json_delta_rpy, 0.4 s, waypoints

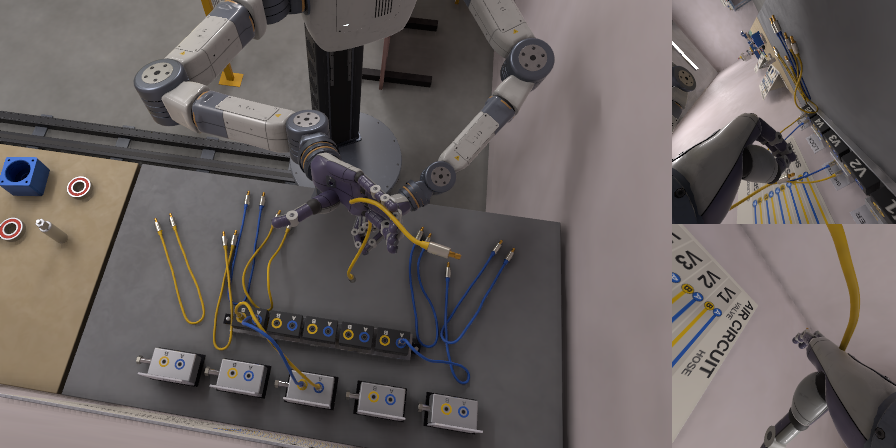R 733 -307 556, 72 -60 35, 58 80 18, 96, tips 15 -36 107, 21 129 108, 4 130 109, -13 130 105, -30 124 85. L 630 -196 140, 76 -62 -20, 64 77 5, 0, tips 14 -47 121, 23 -46 124, 6 -50 125, -10 -43 57, -21 -42 51. Base. Camera 962 -377 1184, -36 12 -92, 34 94 -1

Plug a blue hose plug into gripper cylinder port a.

{"right": {"position": {"x": 0.0, "y": 0.0, "z": 8.0}, "rotation": {"roll": -0.1, "pitch": 0.1, "yaw": 0.1}, "thumb": {"thumb_x": 0.0, "thumb_y": -0.1, "thumb_z": 0.0}, "index": {"index_x": -0.3, "index_y": 0.8, "index_z": -0.7}, "ring": {"ring_x": 0.0, "ring_y": 0.0, "ring_z": 1.0}, "little": {"little_x": -0.4, "little_y": -0.8, "little_z": 0.1}}, "left": {"position": {"x": -0.2, "y": 0.1, "z": 0.0}, "thumb": {"thumb_x": 6.3, "thumb_y": -29.2, "thumb_z": -18.4}, "index": {"index_x": -4.1, "index_y": 14.3, "index_z": -8.0}, "middle": {"middle_x": -1.9, "middle_y": 18.1, "middle_z": -12.0}, "ring": {"ring_x": 0.0, "ring_y": 0.0, "ring_z": -1.0}, "little": {"little_x": 0.4, "little_y": 0.0, "little_z": -0.1}}}
